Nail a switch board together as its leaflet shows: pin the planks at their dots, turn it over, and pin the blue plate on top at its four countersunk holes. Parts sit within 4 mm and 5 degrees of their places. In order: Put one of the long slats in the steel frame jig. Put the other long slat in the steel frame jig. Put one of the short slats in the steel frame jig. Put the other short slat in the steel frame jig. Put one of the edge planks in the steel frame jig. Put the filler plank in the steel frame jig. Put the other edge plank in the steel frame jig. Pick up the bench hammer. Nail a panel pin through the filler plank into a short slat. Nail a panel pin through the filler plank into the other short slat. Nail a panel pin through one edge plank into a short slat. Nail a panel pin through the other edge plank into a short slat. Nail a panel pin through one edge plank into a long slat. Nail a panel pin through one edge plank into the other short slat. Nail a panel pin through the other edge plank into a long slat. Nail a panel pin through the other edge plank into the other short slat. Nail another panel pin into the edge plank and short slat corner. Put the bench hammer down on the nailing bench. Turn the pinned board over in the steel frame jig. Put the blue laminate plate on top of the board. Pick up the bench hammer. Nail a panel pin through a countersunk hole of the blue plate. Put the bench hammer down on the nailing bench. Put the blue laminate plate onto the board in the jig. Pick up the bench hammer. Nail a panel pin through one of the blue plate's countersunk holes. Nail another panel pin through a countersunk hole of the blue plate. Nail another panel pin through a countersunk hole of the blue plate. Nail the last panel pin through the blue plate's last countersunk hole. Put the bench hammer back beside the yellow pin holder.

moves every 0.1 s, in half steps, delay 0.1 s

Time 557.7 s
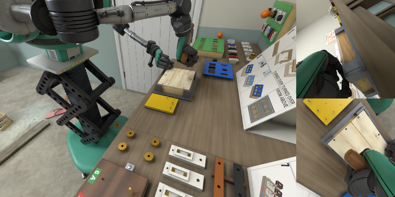C539 R545564383581557484447582522000t519564598i521542563m506540564r491536561l482529554e454515342 L529586420585518451548506587000t517461606i519449608m507457569r490459562l479460556e450558528

R409478454490512507500
R429484462493510506500
R459490480498506505500
R482512490
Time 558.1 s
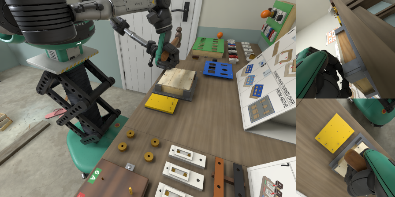C539 R527560374577557472445582516000t519564598i521542563m506540564r491536561l482529554e447512329 L529586420585518451549506587000t517461606i519449608m507457570r490459562l479460556e450558528

R490604483e492538488
R485672474
R493554490
R512376518
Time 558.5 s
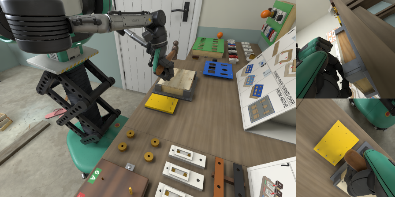C539 R523579370575558469444581516000t519564598i521542563m506540564r491536561l482529554e445518327 L529586420585518451548506587000t517461606i519449608m507457569r490459562l479460556e450558528

R512356523i499500500m500501500r499503497
R509444515m499501500
R541510520512496499500i499500499r498503497
R585514539520492494500 Lt502499500i501503498
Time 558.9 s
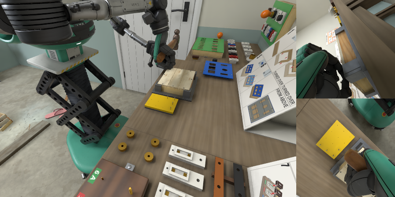C539 R524562373576558470444581516000t519565598i520542564m505540564r490536561l482529554e446512328 L529586420585518451548506587000t517461606i519449608m507457569r490459562l479460556e450558528

R609512556526488490500i499499498m500501499r498502496
R613510560528488490500m501501498r499502495 Lt501499500
R607510555526488490500
R597508549526488492500
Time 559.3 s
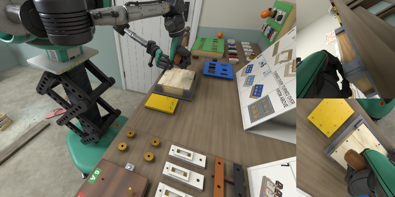C539 R544565382580558481446581522000t519565598i520542563m505540564r490536561l481529554e454516341 L529586420585518451548506587000t518461606i520449608m507457569r490459562l479460556e450558528

R576506540521490492500
R554502530518492495500
R530500515
hold
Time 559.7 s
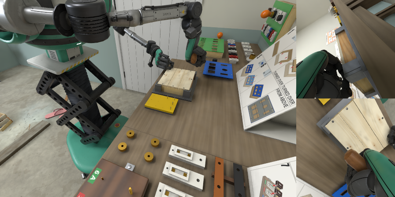C539 R560567391583556492448581527000t519565598i520542563m505540564r490536561l481529554e459519358 L529586420585518451548506587000t518461606i520449608m507457569r490459562l479460556e450558528

R502496501
hold
R500498500507500499500
R500498500
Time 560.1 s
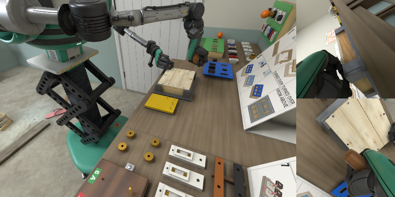C539 R561567392583555494448581527000t519565598i520542563m505540564r490536561l481529554e459519360 L529586420585518451548506587000t518461606i520449608m507457569r490459562l479460556e450558528

hold
hold
Li500501499
Lt500501500i500501500
Li500499500
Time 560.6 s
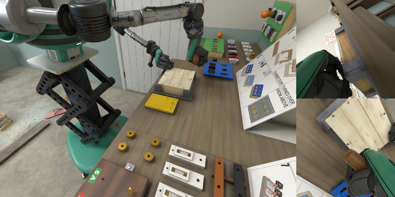C539 R562567392583555494449581527000t519565598i520542563m505540564r490536561l481529554e459519360 L529586420585518451548506587000t517461606i519449608m507457569r490459562l479460556e450558528

Lt500502500i500498500
Lt500503500i500497500
Lt500504500i500496501
Lt500507500i499488500m500500502r500500502l500500501
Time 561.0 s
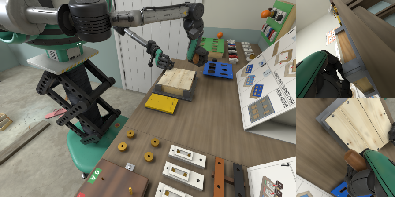C539 R562567392583555494449581527000t519565598i520542563m505540564r490536561l481529554e459519360 L530586420585518451548506587000t517463606i520448607m507457569r490459562l479460556e450558528

Li498487500m500500503l500500502
Lt500502500i498488500m500500504
Li498493500r500500502l500500502
Li499496501
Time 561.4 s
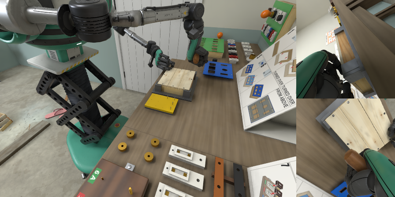C539 R562568392583555494449581527000t519565598i520542563m505540564r490536561l481529554e459519360 L530586420585519451548506587008t517469606i518435607m507457573r490459564l478460557e450558528

Lt501499500i500499501r500500502
L498498499i500501501
L498492499l501501501
L490486509501500498500t501499500i500502500
L474478526i500503500
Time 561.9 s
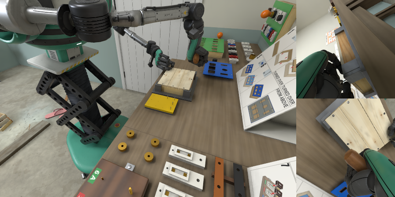C539 R562568392583555494449581527000t519565598i520542563m505540564r490536561l481529554e459519360 L529586420585519451548506587008t517468606i517434608m507457574r490459566l478460559e450557528

L475466548500500496500i501504500
L498452569501500492500
L524442580502498490500t499500500i500502500
L532442577502498490500
